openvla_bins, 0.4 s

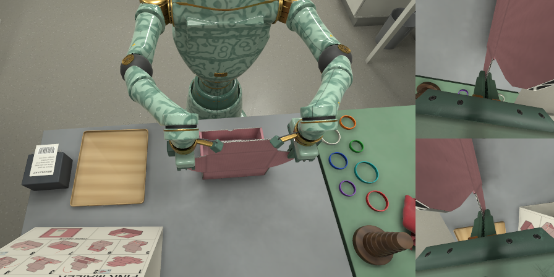R -61 66 767, -1 45 90, 8 89 -44, 2. L 251 45 781, -1 44 90, -7 -90 44, 3. Base. Camera 911, 2 -45 -89

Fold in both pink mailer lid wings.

129 123 130 126 137 145 0 127 124 131 126 119 109 0 128 128 128
